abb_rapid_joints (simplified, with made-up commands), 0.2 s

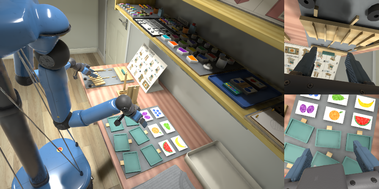R joints 36 -6 132 19 -99 -42, 419 -382 209, 53 0 -85, 19 -98 12, 94. L joints 19 -19 111 26 -45 -33, 479 277 87, 79 -6 -61, 7 100 -1, 63. Torso joints 741. Base. Camera -65 -841 954, 55 54 -64, 78 -60 17
T_ROB_R: MoveAbsJ [36.5,-6.1,132.5,18.6,-99.2,-41.8], v10, fine, tool0;
T_ROB_R: g_MoveTo 94.0;
T_ROB_L: MoveAbsJ [19.0,-18.9,110.6,26.2,-45.1,-33.3], v10, fine, tool0;
T_ROB_L: g_MoveTo 63.4;
Set_torso [741.0];
Set_base [0.0,0.0,0.0];

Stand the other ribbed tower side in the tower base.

T_ROB_R: MoveAbsJ [35.7,-6.2,132.7,18.0,-99.2,-41.3], v40, fine, tool0;
T_ROB_L: MoveAbsJ [19.6,-18.5,110.1,26.9,-45.3,-34.1], v40, fine, tool0;
Set_base [-1.2,-9.5,1.2];
